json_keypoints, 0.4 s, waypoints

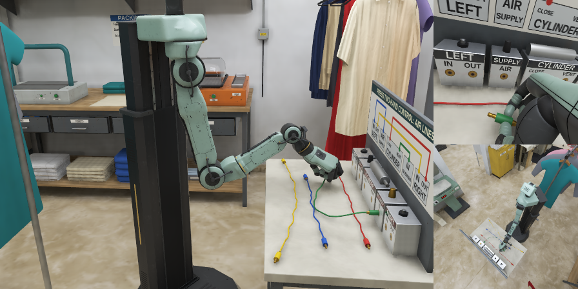R 429 419 29, -7 39 -92, 98 18 0, 2, tips 22 40 128, 25 69 130, 8 52 78, -13 50 70. Base. Camera 1097 -962 707, -64 69 -34, 74 67 -2
{"arm": {"points": [437.5, 372.4, 139.1, 418.1, 417.2, 28.9, 439.4, 421.2, 28.9], "thumb": [22.0, 39.8, 128.0], "index": [24.6, 69.3, 130.2], "middle": [8.5, 52.0, 78.0], "ring": [-13.3, 49.8, 70.3]}, "base": [0.0, 0.0, 0.000]}

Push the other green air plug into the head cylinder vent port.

{"arm": {"points": [482.6, 322.1, 145.3, 485.0, 370.2, 34.9, 504.2, 364.9, 34.8], "thumb": [24.0, 51.0, 122.9], "index": [26.4, 58.9, 125.0], "middle": [8.5, 54.3, 75.4], "ring": [-13.3, 51.1, 67.3]}, "base": [0.1, 0.0, 0.000]}
